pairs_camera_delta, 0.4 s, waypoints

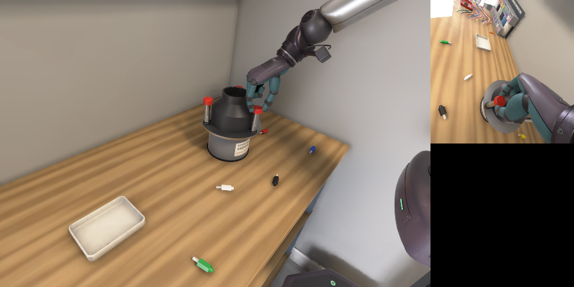R 118 -100 652, -8 81 58, -98 5 -21, 11, tips 14 28 124, 15 64 125, 6 44 67, -10 40 60, -21 40 54. Base. Camera 483, 8 -81 -58

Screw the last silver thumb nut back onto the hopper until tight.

position x=+1 y=+0 z=+0 rotation rx=-2.8 ry=+30.8 rz=+22.3 grip=-11 thumb thumb_x=+5 thumb_y=+20 thumb_z=-6 index index_x=+4 index_y=-20 index_z=-7 middle middle_x=+0 middle_y=+0 middle_z=-4 ring ring_x=+0 ring_y=+1 ring_z=-2 little little_x=+0 little_y=+1 little_z=-2 | base forward=+0 left=+0 turn_left=+0.0
